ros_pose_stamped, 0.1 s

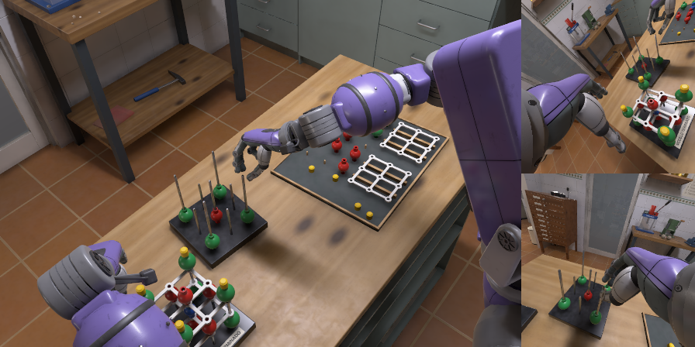R 579 -242 204, 31 29 -90, 89 -42 17, 15, tips 15 32 124, 23 62 125, 6 62 125, -10 40 66. L 645 132 277, 0 0 -100, -62 79 0, 96, tips 15 12 123, 21 -106 124, 4 -106 125, -13 -107 122. Base. Camera 246 419 978, 28 -63 -73, -93 -35 -6
right_pose: {position: {x: 0.5791, y: -0.2424, z: 0.2044}, orientation: {x: -0.815, y: -0.537, z: -0.216, w: 0.039}}
right_gripper: {position: 0.0155}
right_thumb: {thumb_x: 0.0153, thumb_y: 0.0317, thumb_z: 0.1236}
right_index: {index_x: 0.0233, index_y: 0.0624, index_z: 0.1249}
right_middle: {middle_x: 0.0064, middle_y: 0.0618, middle_z: 0.1250}
right_ring: {ring_x: -0.0103, ring_y: 0.0404, ring_z: 0.0657}
left_pose: {position: {x: 0.6451, y: 0.1320, z: 0.2766}, orientation: {x: 0.326, y: -0.945, z: 0.000, w: 0.000}}
left_gripper: {position: 0.0960}
left_thumb: {thumb_x: 0.0151, thumb_y: 0.0120, thumb_z: 0.1231}
left_index: {index_x: 0.0211, index_y: -0.1057, index_z: 0.1242}
left_middle: {middle_x: 0.0040, middle_y: -0.1062, middle_z: 0.1253}
left_ring: {ring_x: -0.0125, ring_y: -0.1069, ring_z: 0.1215}
base: {forward: 0.0000, left: 0.0000, turn_left: 0.000}

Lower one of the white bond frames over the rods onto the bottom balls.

right_pose: {position: {x: 0.5530, y: -0.2677, z: 0.2132}, orientation: {x: -0.775, y: -0.597, z: -0.204, w: 0.034}}
right_gripper: {position: 0.0106}
right_thumb: {thumb_x: 0.0153, thumb_y: 0.0307, thumb_z: 0.1236}
right_index: {index_x: 0.0243, index_y: 0.0624, index_z: 0.1249}
right_middle: {middle_x: 0.0063, middle_y: 0.0618, middle_z: 0.1240}
right_ring: {ring_x: -0.0093, ring_y: 0.0404, ring_z: 0.0657}
left_pose: {position: {x: 0.6448, y: 0.1319, z: 0.2766}, orientation: {x: 0.326, y: -0.945, z: 0.000, w: 0.000}}
